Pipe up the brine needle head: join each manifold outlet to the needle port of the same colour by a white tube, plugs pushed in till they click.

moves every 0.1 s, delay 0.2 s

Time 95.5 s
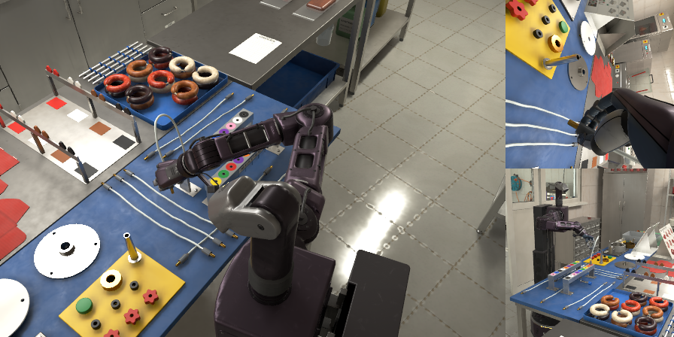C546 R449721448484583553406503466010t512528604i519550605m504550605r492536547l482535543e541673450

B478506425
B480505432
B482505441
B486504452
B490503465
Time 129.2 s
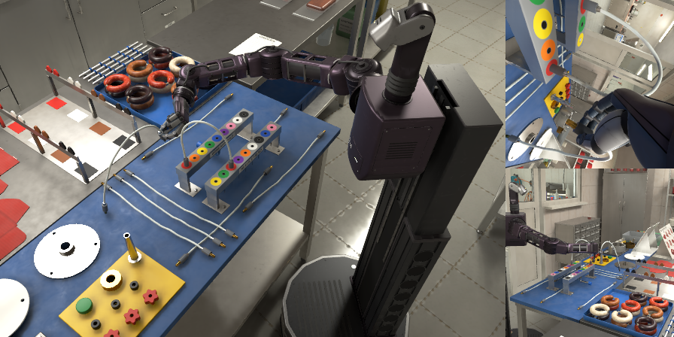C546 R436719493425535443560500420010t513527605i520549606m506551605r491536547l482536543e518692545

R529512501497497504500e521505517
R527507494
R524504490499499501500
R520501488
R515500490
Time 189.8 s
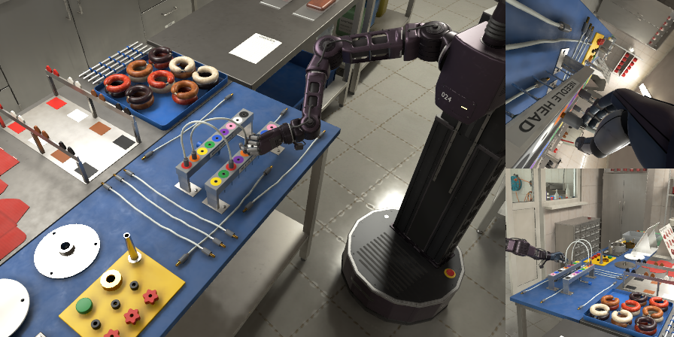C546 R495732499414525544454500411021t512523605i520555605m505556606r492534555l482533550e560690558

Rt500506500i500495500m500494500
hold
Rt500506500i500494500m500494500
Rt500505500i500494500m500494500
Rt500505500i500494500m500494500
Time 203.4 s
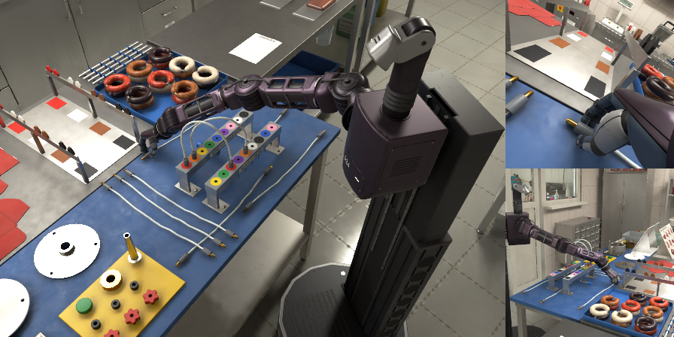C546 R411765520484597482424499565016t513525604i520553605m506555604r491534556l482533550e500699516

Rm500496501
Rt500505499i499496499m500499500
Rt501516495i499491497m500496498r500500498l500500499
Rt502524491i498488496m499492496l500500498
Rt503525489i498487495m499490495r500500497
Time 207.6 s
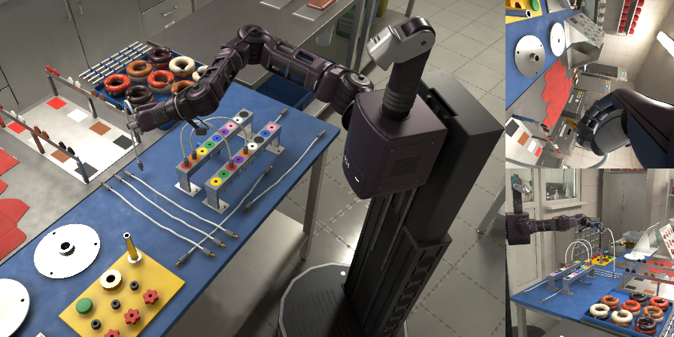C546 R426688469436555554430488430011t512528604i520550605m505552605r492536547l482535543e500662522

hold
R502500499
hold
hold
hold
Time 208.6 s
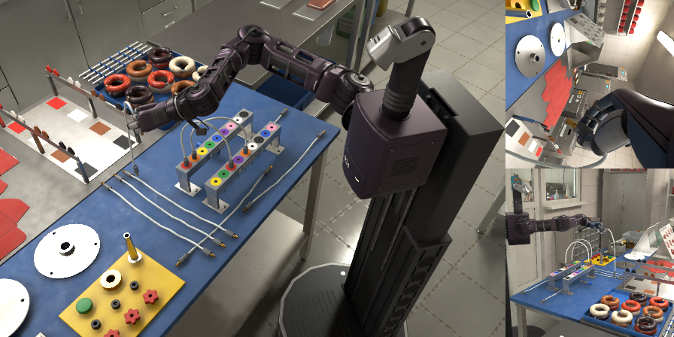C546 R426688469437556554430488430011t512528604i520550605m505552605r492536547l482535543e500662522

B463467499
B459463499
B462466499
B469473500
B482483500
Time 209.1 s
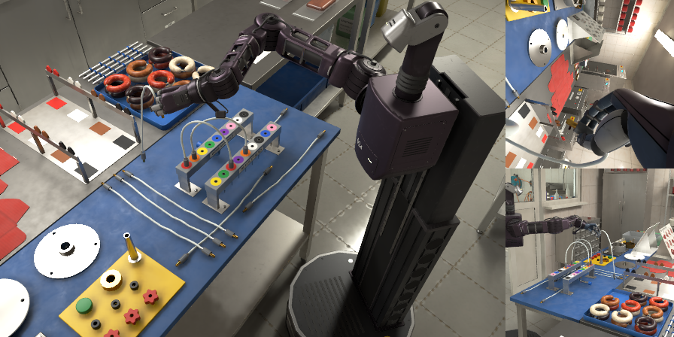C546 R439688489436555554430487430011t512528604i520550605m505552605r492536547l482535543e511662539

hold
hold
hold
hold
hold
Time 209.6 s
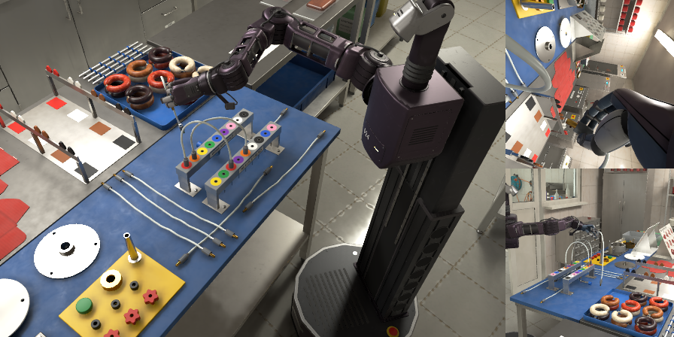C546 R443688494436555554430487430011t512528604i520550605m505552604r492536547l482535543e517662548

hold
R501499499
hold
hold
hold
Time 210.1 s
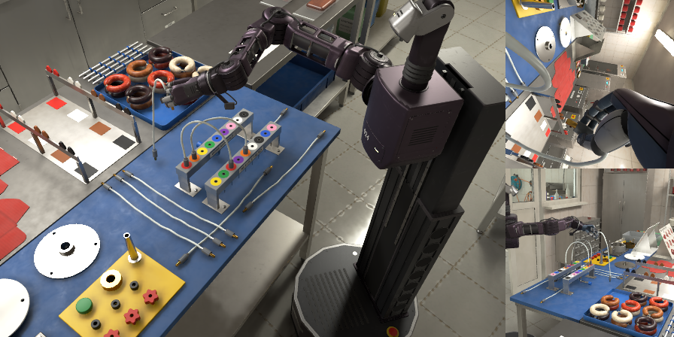C546 R443688495436555554430487430011t512528604i520550605m505552604r492536547l482535543e517662548

hold
hold
hold
hold
Rt503516495m500493497
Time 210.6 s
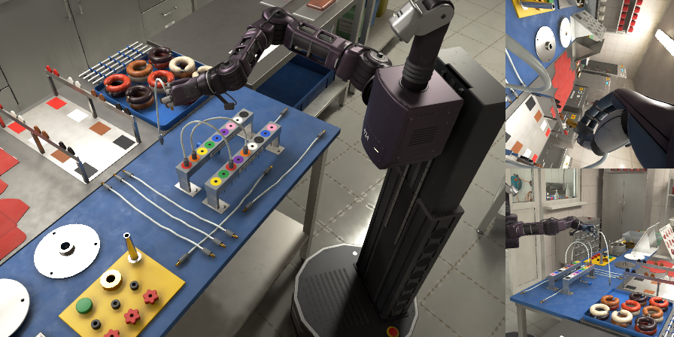C546 R443688495436555554430487430011t512528604i520550605m505552604r492536547l482535543e517662548

hold
R501497497501498501500
R500495494501495503500
R499492491501490506500
R499489488501485508500
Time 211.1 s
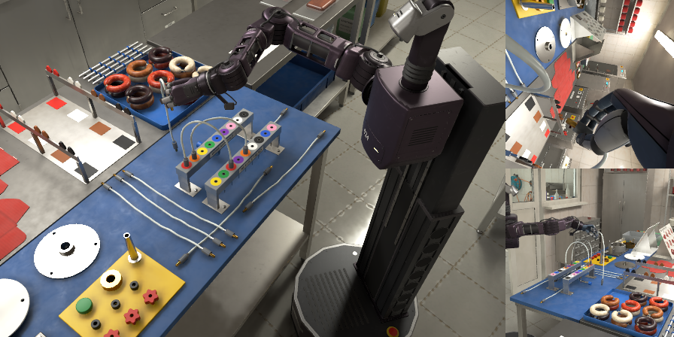C546 R443688494435554553431487429011t513527604i520550605m506551604r492536547l482535543e517662548

R498485484502480511500
R496482480501477513500
R495479478500474515500t502518494
R493478476498472517500t502520493i498488496m499492497
R493477475496471517500t502522491i498487495m499491496
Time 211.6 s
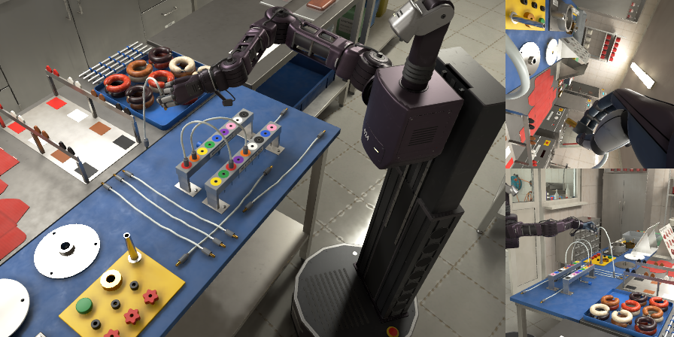C546 R440681487415542532457479412011t513527604i520550605m506551604r492536547l482535543e519664552

R492478475494471516500t503524490i497486494m499490495
R492478476493472514500
R491481477494474510500t502523490
R492487479498478504500
R493493480502481498500
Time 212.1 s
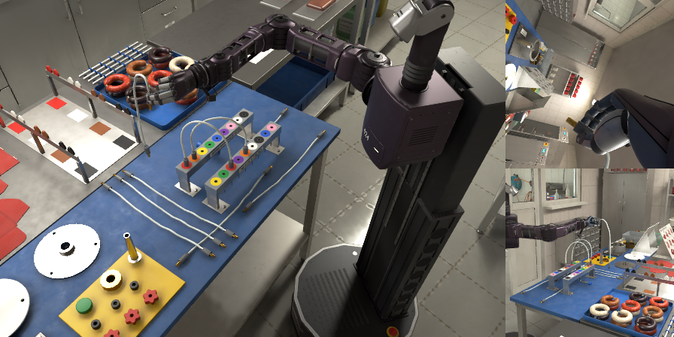C546 R436670474403519487506467406010t514528604i519551605m505550604r492536547l482535543e520670554

R494499482508486492500
R494504484513490486500
R495509487519496481500
R494513489522500478500
R494516492522503478500e498454451
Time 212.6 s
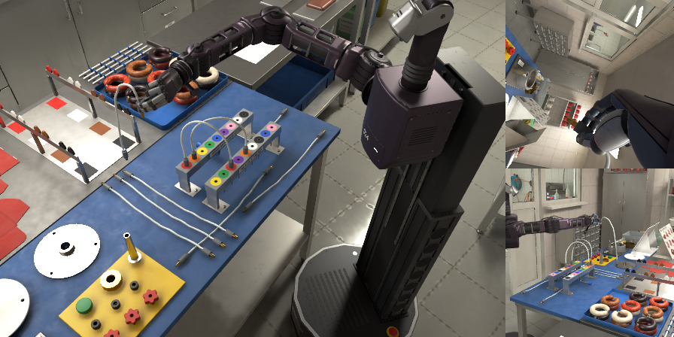C546 R432670465412532465527474407010t514528604i518551605m505550604r492536547l482535543e515660545

R495520493520504479500t500523490m500492496e495474453
R496526494516504483500e493492463
R497529496511503488500e492503474
R499533499507502493500t501522491i499486495e492514491
R501533503503500498500t501515495i500490497m499494498e493521506
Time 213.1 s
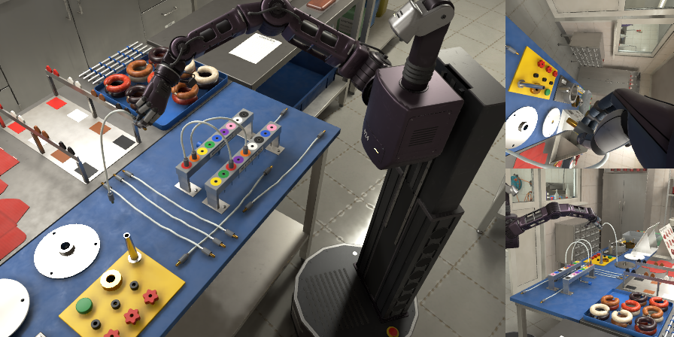C546 R430681462427566484519497402010t512528604i518550605m505551604r492536547l482535543e514641524

R503533510501497502500e494526519
R504531518499493505500m499493497
R504529526498490507500
R505527534498487508500
R505524541497485510500t503517495
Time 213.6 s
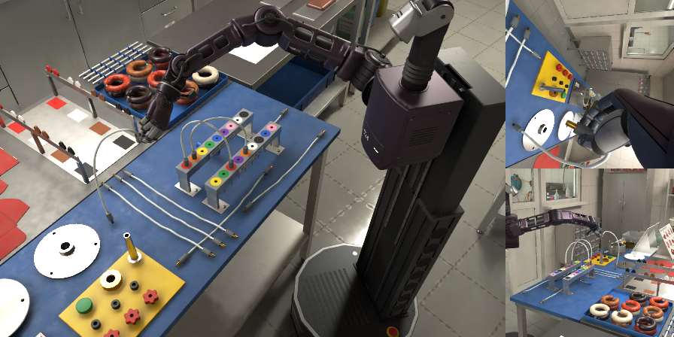C546 R430697467428567483523500403011t511527604i520549605m505552605r492536547l482535543e510651527

R507522545496483511500
R509523546495483511500t504519493m500492496
R513524543494485511500t503517494
R517525540494487511500m500493497
R521526536493489511500
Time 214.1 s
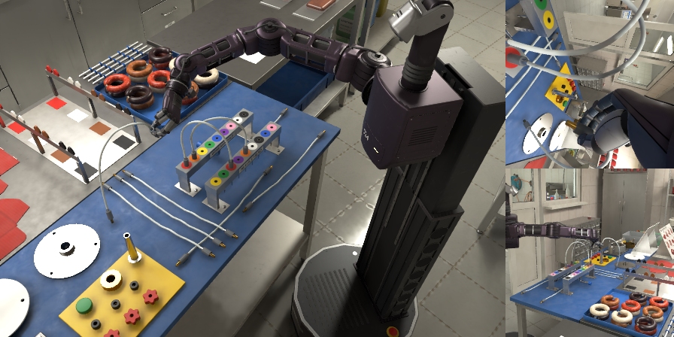C546 R432708486425553460547500412011t511528605i520550605m505552605r492536547l482535543e513669543

R526528534493490511500
R529528530492492511500
R531525523493493510500
R531521516494495508500
R530515507496496506500
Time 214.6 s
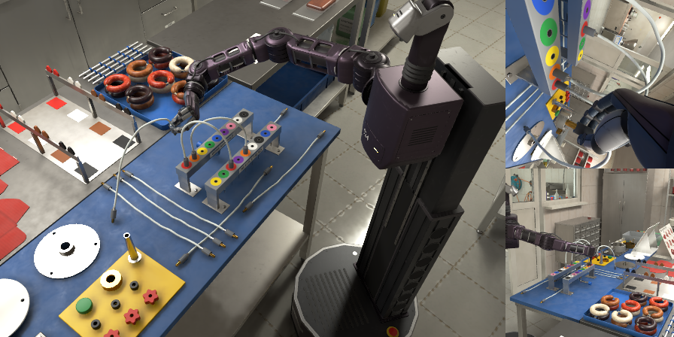C546 R443721502425534443561500421011t512528605i520550605m505552605r492536547l482535543e521683556

R528511500497497504500
R526506493e513498513
R524503489499499501500t504517494
R520501489
R515500491
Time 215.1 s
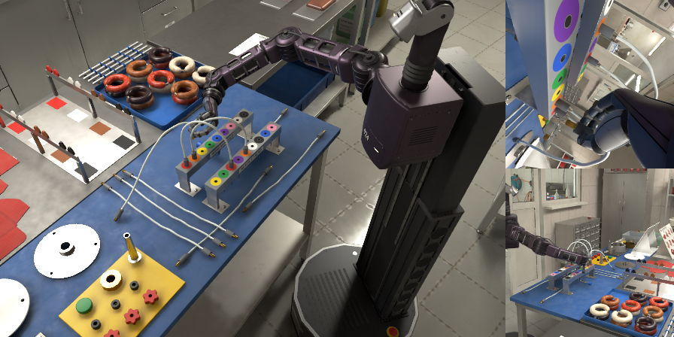C546 R456726504426525437565500424011t512528605i520550605m505552605r492536547l482535543e530687564

R510500493
R506500496
R504500497
hold
R501499499
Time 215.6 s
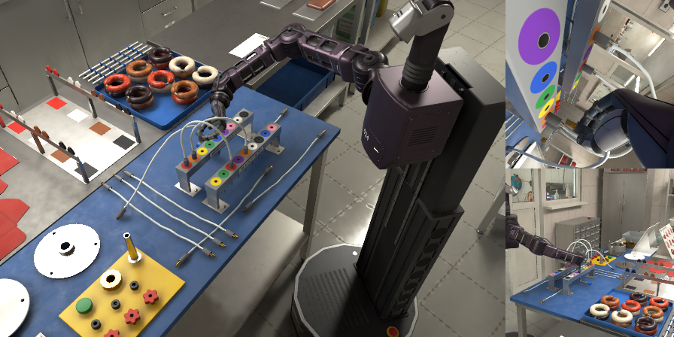C546 R462727501426524437565500424011t512527605i520550605m505552605r492536547l482535543e534686567

hold
hold
hold
R500505499497498500500
R500511499494496499500
R499517500491495499500
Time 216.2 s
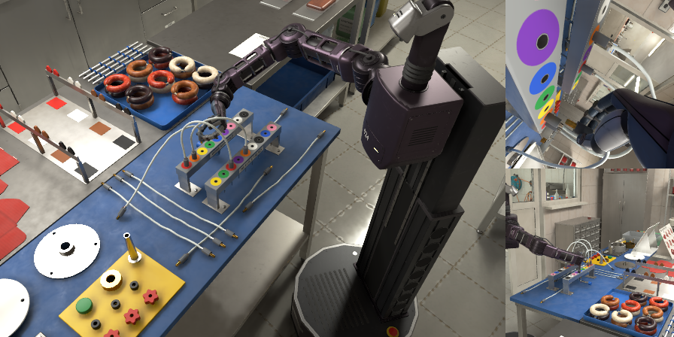C546 R462727501426524437565500424011t512527605i520550605m505552605r492536547l482535543e534686568

R499520500491495499500
R500517500494497499500
R501512499
R501506499
R501504499
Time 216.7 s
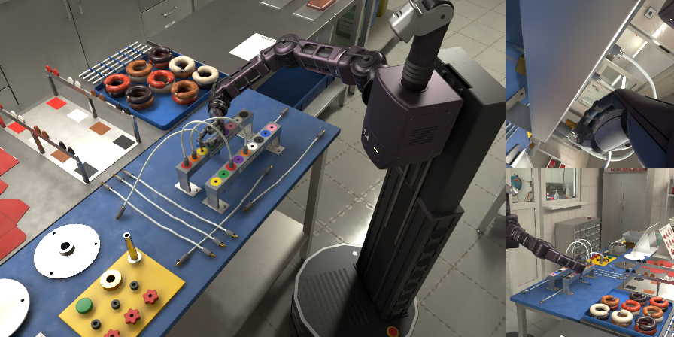C546 R461734501431518430570490429011t513527605i520550605m505552605r492536547l482535543e530693562

hold
R501502499t504518493i498489496m499492497
Rt505520492i498488495m499491496
Rt505523490i497487494m500490495
Rt505524490
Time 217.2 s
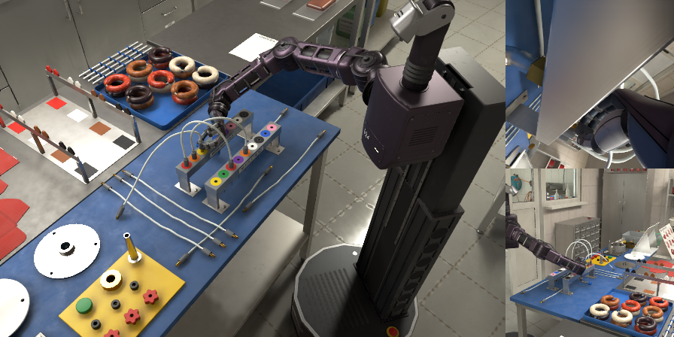C546 R461736501431517430570490429011t512528605i520550605m505552605r492536547l482535543e529694561

R500499499
R500496499
R500492499
R501490499t504517494i499490496m499494497
R502491499
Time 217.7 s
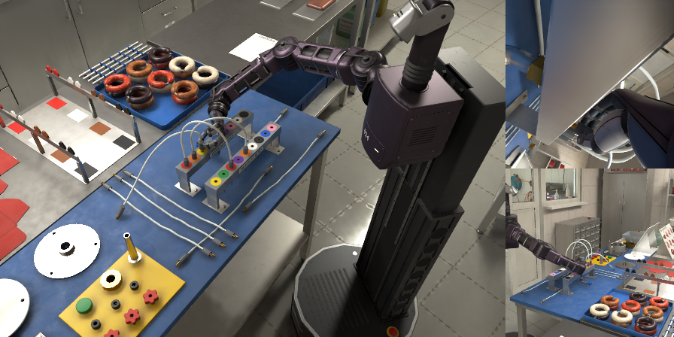C546 R461735501431518430570490429010t513528604i519550605m506551604r492536547l482535543e529694561

Rt502517494
hold
R500499499
hold
R501499499
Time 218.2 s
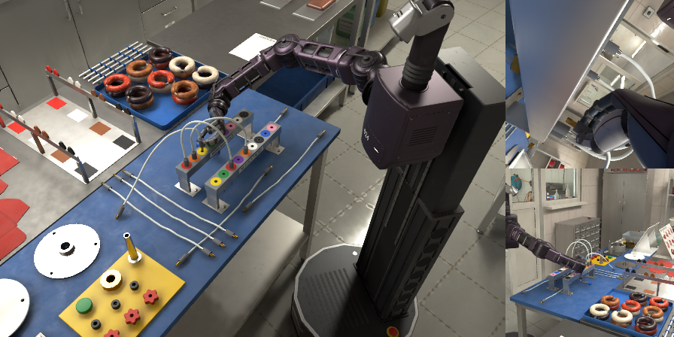C546 R461733501431518430570490429011t514527605i520550605m505551604r492536547l482535543e530692563

hold
hold
R501502499500502502500
R501504499500504504500
R501507499500505505500
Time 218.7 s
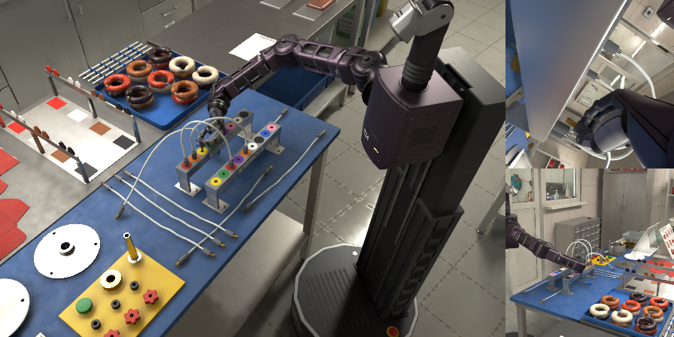C546 R461733501431518430570490429011t514527605i520550605m505551604r492536547l482535543e530692563

R502507499500505504500
R501506498500503503500
R501504498
Rt501517494i498490497m500495498
hold
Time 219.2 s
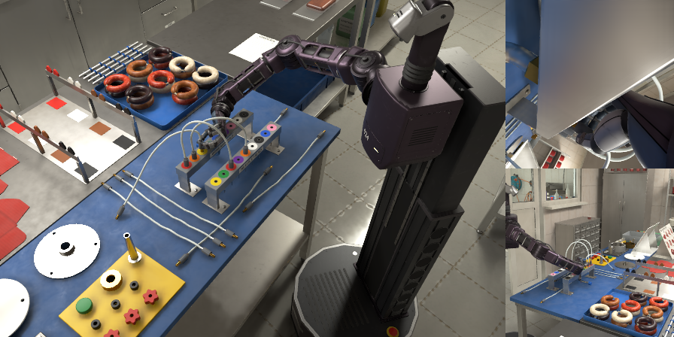C546 R461735501426514434565493425011t514527605i520550605m505551604r492536547l482535543e532694564

Rt502519493i498488496m500493497
Rt502521491i498487495m499491496
Rt503523490i498486494m499490495
R500499499
R500495499
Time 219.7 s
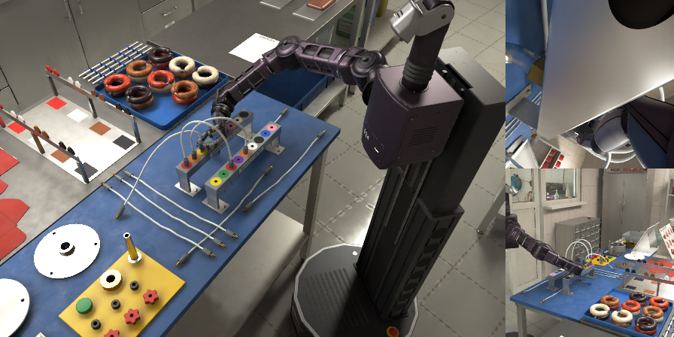C546 R461736501426513434565494425010t512528604i520550605m505551605r492536547l482535543e532694563

R500492500
R501489499t502517494i497491496m500494497
R501491499i497491497
Rt503517494
hold
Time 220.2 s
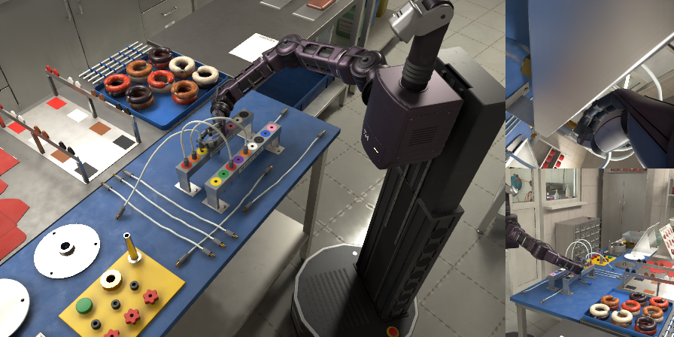C546 R461734501426513434565494425010t512528604i521550605m505551604r492536547l482535543e532693564

hold
R501499499
hold
hold
R501502500502500498500
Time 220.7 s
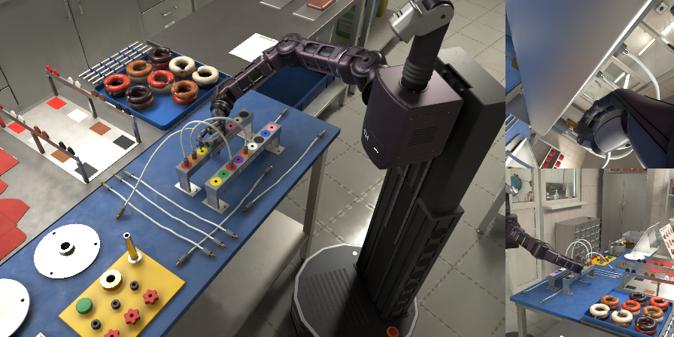C546 R461732501426513434566494425011t513528604i520550605m505552604r492536547l482535543e532693565

R501504501504500496500
R502506501505500495500
R502507500504500496500
R502506499
R501504499
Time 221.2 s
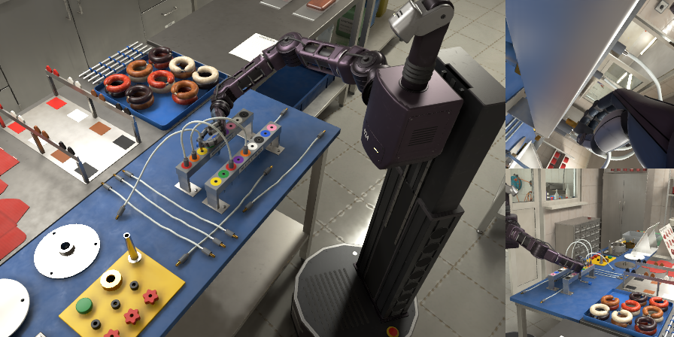C546 R461734501426519435565494424011t513528604i520550605m505552604r492536547l482535543e532692565

R501502499t502516495i498489496m500494498
hold
R501500499
hold
hold
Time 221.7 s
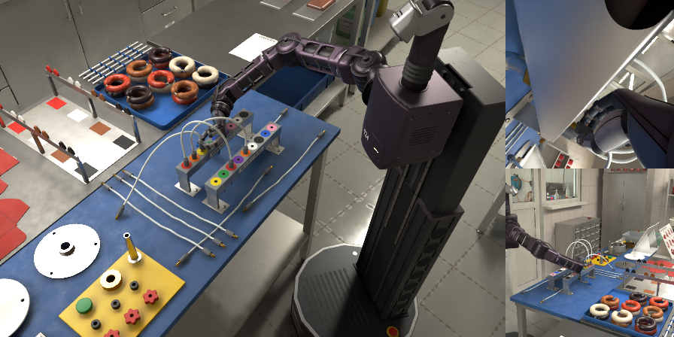C546 R461736501427521435565494424011t513527604i520550605m505552605r492536547l482535543e532692564

hold
R501502499
R500504499t503523490i497486494m500491495
R500506499t503525489i497485494m500490495
R500508500t504527488m499489495
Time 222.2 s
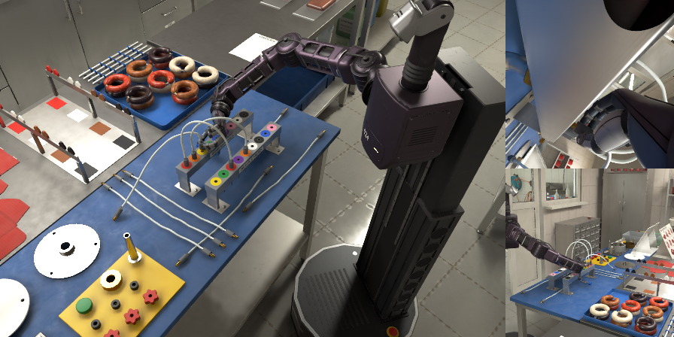C546 R461736501427521435565494424011t512527605i520550605m505551605r492536547l482535543e532692564

R499509500t506529486i497483492m499487494
R499510500t507532483i497481491m499485492
Rt507533482i498479490m499484492
Rt508533482
Rt509533482
